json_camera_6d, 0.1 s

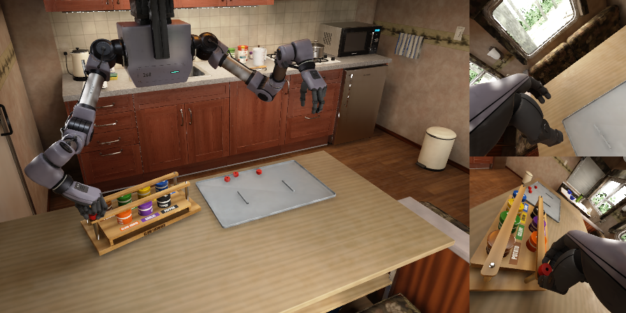R -468 192 1123, -1 88 47, 97 -11 21, 21, tips 14 27 125, 22 63 125, 5 62 125, -11 40 66, -27 38 59. L 290 -194 1321, 0 88 48, -43 -43 79, 66, tips 15 -6 125, 24 -88 125, 5 -87 126, -11 -40 66, -27 -38 59. Base. Camera 1673, 1 -88 -48
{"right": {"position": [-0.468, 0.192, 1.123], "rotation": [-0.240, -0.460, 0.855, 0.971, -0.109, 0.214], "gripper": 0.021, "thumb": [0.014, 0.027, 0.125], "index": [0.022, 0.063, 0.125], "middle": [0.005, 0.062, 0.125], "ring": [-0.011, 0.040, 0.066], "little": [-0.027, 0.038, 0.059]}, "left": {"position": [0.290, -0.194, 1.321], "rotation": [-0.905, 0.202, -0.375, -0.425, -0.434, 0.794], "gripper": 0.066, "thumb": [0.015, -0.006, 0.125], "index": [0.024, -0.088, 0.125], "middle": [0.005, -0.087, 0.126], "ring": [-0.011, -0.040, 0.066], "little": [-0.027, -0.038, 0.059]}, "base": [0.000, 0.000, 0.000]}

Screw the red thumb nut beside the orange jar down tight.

{"right": {"position": [-0.468, 0.192, 1.124], "rotation": [0.193, -0.462, 0.865, 0.981, 0.098, -0.166], "gripper": 0.002, "thumb": [0.018, 0.059, 0.113], "index": [0.021, 0.048, 0.121], "middle": [0.005, 0.049, 0.119], "ring": [-0.011, 0.040, 0.063], "little": [-0.027, 0.038, 0.056]}, "left": {"position": [0.290, -0.194, 1.321], "rotation": [-0.905, 0.202, -0.375, -0.426, -0.435, 0.794], "gripper": 0.066, "thumb": [0.015, -0.006, 0.124], "index": [0.025, -0.088, 0.125], "middle": [0.005, -0.088, 0.125], "ring": [-0.012, -0.040, 0.065], "little": [-0.027, -0.038, 0.059]}, "base": [0.000, 0.000, 0.000]}
